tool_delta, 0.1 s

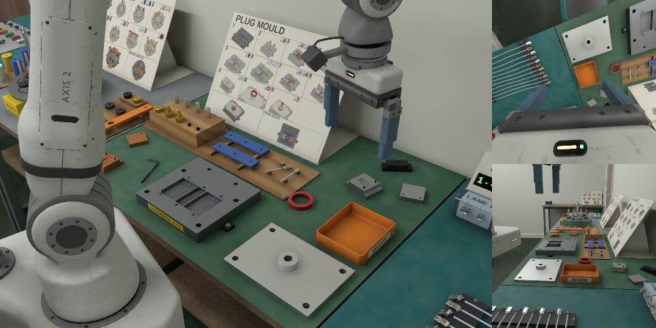R 156 418 690, 0 100 0, -54 0 84, 110. Camera 729, -2 56 83, 100 4 0

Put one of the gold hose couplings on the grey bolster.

R500500526
